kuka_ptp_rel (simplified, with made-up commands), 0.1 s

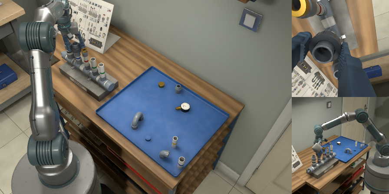R joints -43 33 80 0 66 -9, 480 422 204, 0 -1 -100, -79 61 0, 55. Torso joints 96. Base. Camera -138 -607 1209, 48 40 -78, 65 -76 1

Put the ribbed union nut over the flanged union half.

PTP_REL {A1 -0.01, A2 0.31, A3 -0.47, A4 -0.09, A5 -0.01, A6 5.75}
GRIP(53.5)
